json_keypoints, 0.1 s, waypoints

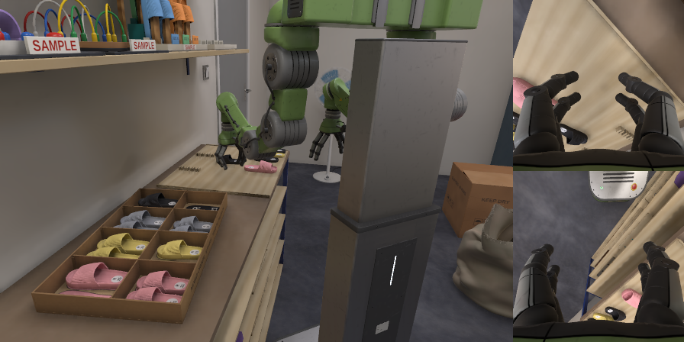R 356 -156 163, 0 0 -100, 0 100 0, 126, tips 18 -74 147, 18 74 147, -18 74 147, -18 -74 147. L 549 195 103, 0 -6 -100, -7 100 -6, 57, tips 18 36 146, 18 -37 146, -18 -37 147, -18 37 147. Base. Camera -698 635 575, 85 -38 -36, -40 -92 1
{"right": {"points": [356.1, -155.8, 282.8, 355.9, -228.9, 162.9, 355.9, -82.8, 162.7], "thumb": [18.4, -73.8, 146.7], "index": [18.4, 73.7, 146.7], "middle": [-18.4, 73.7, 146.7], "ring": [-18.4, -73.6, 146.7]}, "left": {"points": [548.4, 201.3, 223.2, 545.9, 233.2, 101.2, 551.5, 156.2, 105.5], "thumb": [18.5, 36.3, 146.4], "index": [18.4, -37.1, 146.4], "middle": [-18.4, -36.5, 146.6], "ring": [-18.4, 36.6, 146.7]}, "base": [0.0, 0.0, 0.000]}

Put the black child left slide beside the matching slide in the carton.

{"right": {"points": [355.5, -155.7, 282.9, 355.4, -228.8, 162.9, 355.4, -82.7, 162.9]}, "left": {"points": [598.7, 113.9, 216.5, 612.0, 137.2, 93.3, 574.4, 70.0, 100.9], "thumb": [18.5, 36.1, 146.4], "index": [18.4, -36.4, 145.9], "middle": [-18.4, -36.9, 146.7], "ring": [-18.4, 36.9, 146.7]}, "base": [-0.4, 0.3, 0.000]}
